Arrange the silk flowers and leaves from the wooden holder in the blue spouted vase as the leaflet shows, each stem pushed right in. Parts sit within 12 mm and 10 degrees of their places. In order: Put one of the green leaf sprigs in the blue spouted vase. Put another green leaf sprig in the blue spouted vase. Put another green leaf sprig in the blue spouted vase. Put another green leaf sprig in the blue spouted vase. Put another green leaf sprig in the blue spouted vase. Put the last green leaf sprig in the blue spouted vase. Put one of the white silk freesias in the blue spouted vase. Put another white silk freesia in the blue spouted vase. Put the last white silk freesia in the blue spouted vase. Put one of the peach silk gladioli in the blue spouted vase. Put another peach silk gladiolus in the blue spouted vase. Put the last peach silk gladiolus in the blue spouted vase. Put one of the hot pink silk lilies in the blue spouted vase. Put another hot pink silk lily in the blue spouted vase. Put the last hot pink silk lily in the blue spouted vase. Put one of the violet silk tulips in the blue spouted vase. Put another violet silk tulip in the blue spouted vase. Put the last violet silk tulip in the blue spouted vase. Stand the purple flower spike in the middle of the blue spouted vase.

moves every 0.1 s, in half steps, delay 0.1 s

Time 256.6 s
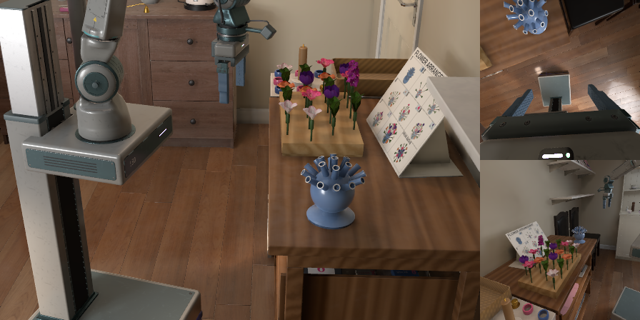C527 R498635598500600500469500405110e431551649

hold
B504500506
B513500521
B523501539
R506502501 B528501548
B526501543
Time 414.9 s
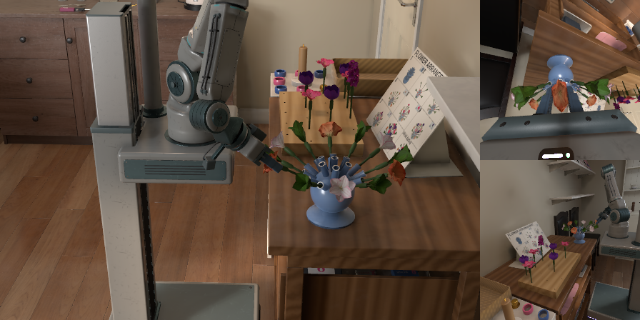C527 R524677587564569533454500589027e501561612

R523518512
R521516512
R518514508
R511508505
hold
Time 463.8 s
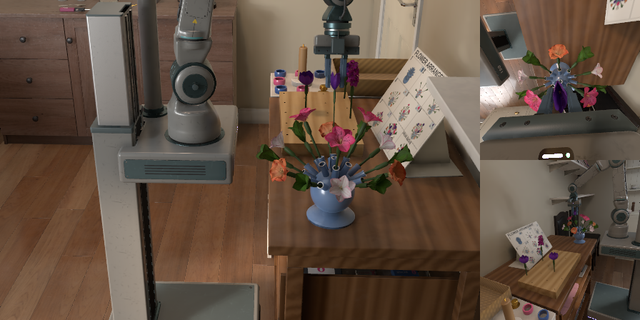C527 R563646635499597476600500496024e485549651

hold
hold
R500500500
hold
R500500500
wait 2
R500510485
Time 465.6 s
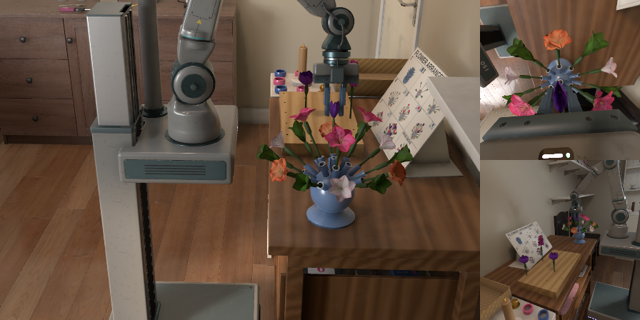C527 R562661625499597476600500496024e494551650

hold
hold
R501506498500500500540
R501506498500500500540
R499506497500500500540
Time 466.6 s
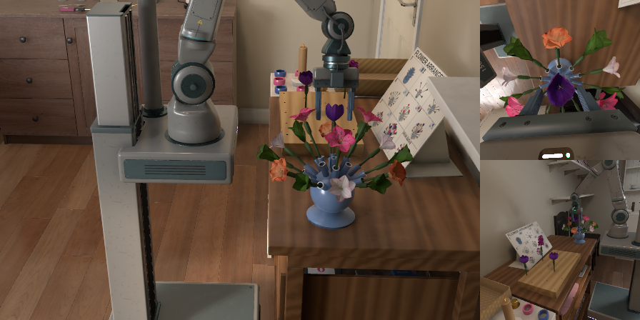C527 R562663624499597476600500496068e495551650

hold
R501476507
R501450518
R499438526
R501444533
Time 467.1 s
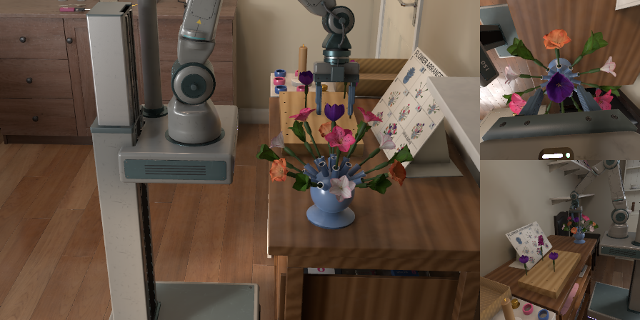C527 R563658626499597476600500496068e492551650

R503460558
R503478587502500501500
R501494606504502502500
R503504613508502501500
R501512616513504499500
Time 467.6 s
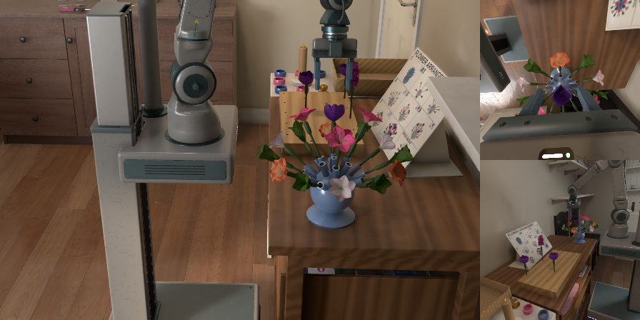C527 R563649644499597477600500495068e487550652

R501516616516506498500
R500518618518506499500
R500518618518506499500
R500518618521506498500
R499520616521506498500e520506529
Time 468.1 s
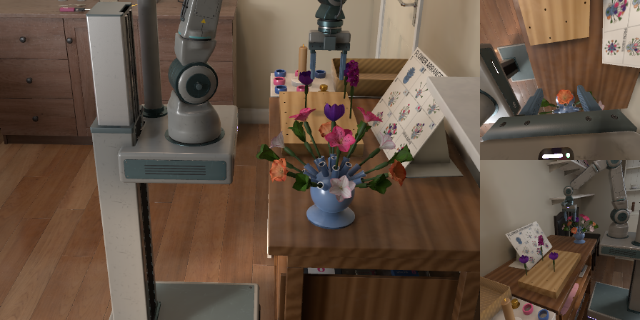C527 R563653675499599490600500491068e492551657

R499522616521506498500
R498522617521508498500
R497522617519508495500
R497522617519506495500
R495522616519506495500
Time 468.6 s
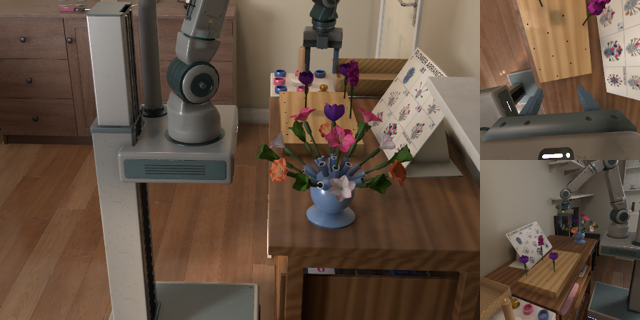C527 R563658706501600507599500484068e498553665

R497520617519508497500
R497518617519508497500
R495518616519506495500
R495518616519506495500
R494520613517504497500
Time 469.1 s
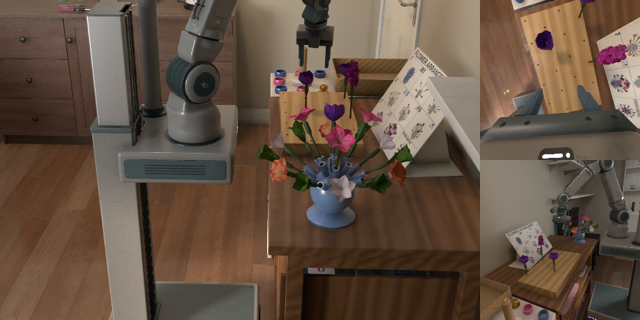C527 R562664737505597523598500478068e505557674

R495526609512504499500
R495532601510502498500e521534562
R498536574
R498534543
R502520516
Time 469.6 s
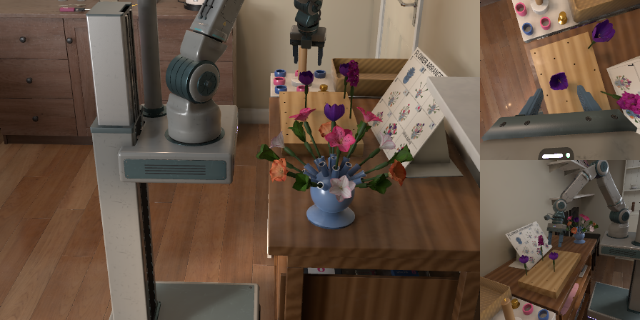C527 R560671764507594532597501476068e510565688

R503506503
hold
R501500498
hold
hold
R503522503
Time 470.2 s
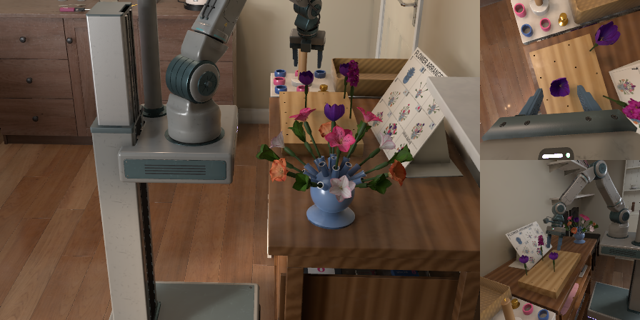C527 R560674766508594533597500476068e512567691

R504546506
R505560509
R502556510
R503548508
R502538505
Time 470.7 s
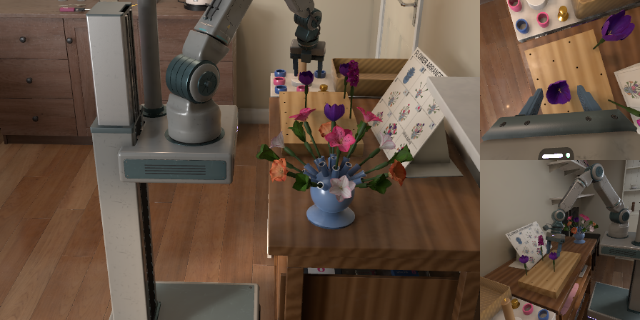C527 R561685768508594533597500476068e516572695

R501522503
hold
hold
R500498500500500500460
R500500500500500500460
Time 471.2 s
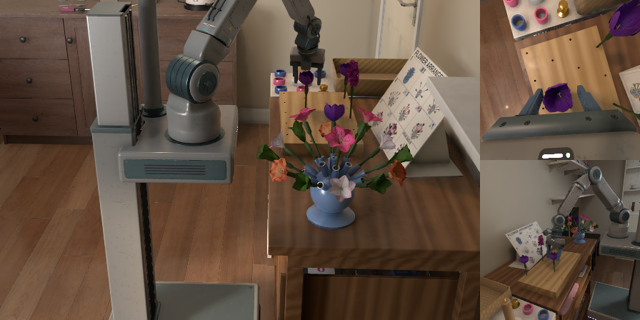C527 R561690768508594533597500476068e519575697

R500500500500500500460
R500500500500500500490
R500500500500500500490
R501500498501500498490
R501500498501500498490
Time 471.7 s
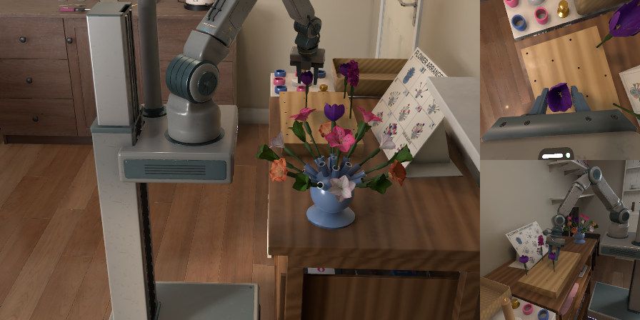C527 R561690769508594533597501476042e519575697

R500500500500500500490
R500500500500502500490
R500500500500502500490
R500498500500500500490
R501500498500500500490
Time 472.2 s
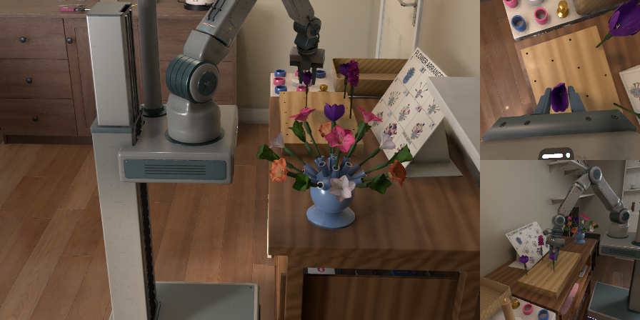C527 R561690768508594533597500475031e518575697

R501500498500500500490
R500500500500500500490
R500496500500500500490
R500476500501500498490
R500452500501500498490
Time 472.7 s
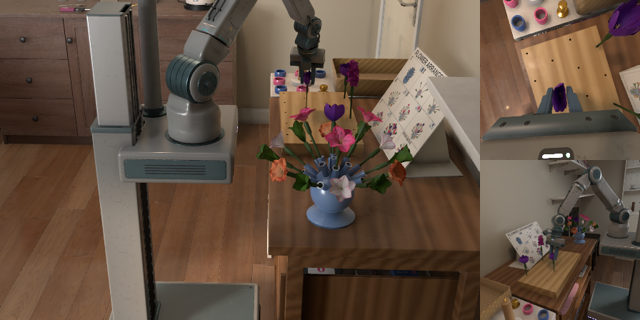C527 R561690768508594533597501475025e519575697

R501438494
R503436484
R510436458498500504500
R515436432
R516440413497498507500
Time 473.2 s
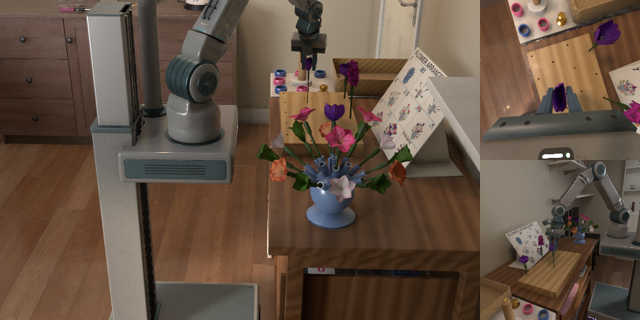C527 R562675764508594533597501475024e513567690

R515446406494498508500
R515450402493500512500
R511450400492500514500e481478454
R510452397490500517500e480482461
R509452399490500517500
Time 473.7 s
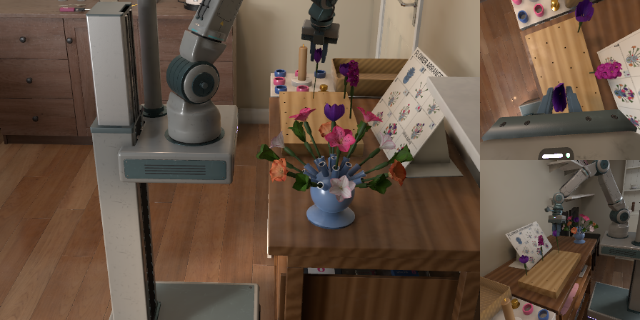C527 R566660740500596529597507475024e509559674

R509452399487504519500
R508452397487510520500
R507454396486520522500
R507454396486528522500
R502454396484534521500
